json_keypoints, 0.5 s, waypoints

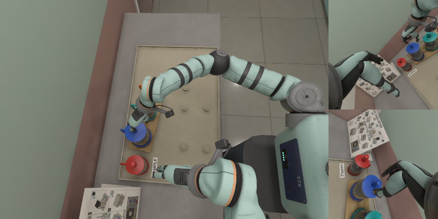R 611 -128 1151, 1 0 -100, 77 63 1, 27, tips 12 12 105, 13 67 105, 6 36 62. L 466 34 1311, 0 0 -100, -100 0 0, 81, tips 13 10 103, 18 -89 104, 3 -90 105. Base. Camera 462 37 1854, 8 -31 -95, -100 -7 -7
{"right": {"points": [610.4, -128.5, 1271.1, 593.1, -143.3, 1151.0, 629.5, -113.5, 1151.3], "thumb": [12.5, 12.1, 104.6], "index": [12.8, 67.2, 105.0], "middle": [5.6, 36.3, 62.0]}, "left": {"points": [466.6, 33.8, 1430.6, 416.0, 33.8, 1310.8, 516.6, 33.9, 1310.5], "thumb": [12.7, 10.3, 103.3], "index": [17.8, -89.0, 104.3], "middle": [3.4, -89.5, 105.2]}, "base": [0.0, 0.0, 0.000]}

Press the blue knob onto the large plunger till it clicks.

{"right": {"points": [555.5, -128.9, 1290.8, 534.6, -146.0, 1170.8, 576.8, -111.3, 1170.9], "thumb": [12.4, 5.4, 104.6], "index": [12.7, 73.0, 105.0], "middle": [5.6, 36.6, 61.6]}, "left": {"points": [466.9, 33.9, 1430.4, 416.2, 34.0, 1310.6, 516.8, 34.0, 1310.3]}, "base": [0.1, 0.2, 0.000]}
